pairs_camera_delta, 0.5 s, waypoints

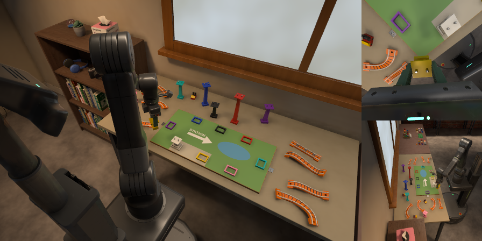R -131 1 1094, 1 72 69, 38 64 -67, 42. Base. Camera 1706, -2 -72 -70

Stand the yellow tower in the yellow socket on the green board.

position x=+171 y=+66 z=-67 rotation rx=-0.4 ry=-19.4 rz=-19.5 grip=-10 | base forward=+0 left=+0 turn_left=+0.0
